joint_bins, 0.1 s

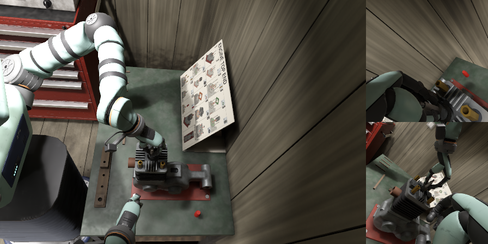R joints 70 80 -28 112 138 -78 5, 475 -185 1081, 8 20 -98, 36 91 21, 14, tips 14 20 91, 14 58 92, 6 36 62. L joints 127 47 -84 103 110 -93 108, 517 -1 1074, 0 1 -100, -99 11 0, 8, tips 13 -29 105, 20 -49 106, 5 -50 105. Torso joints 178. Base. Camera 512 -331 1797, 12 51 -85, 99 -2 13

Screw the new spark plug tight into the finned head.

128 128 128 128 128 128 128 44 128 128 128 128 128 128 128 128 128 110 133 146 125 133 144 67 7 128 128 128 128 128 128 128 128 128 128 128 128 128
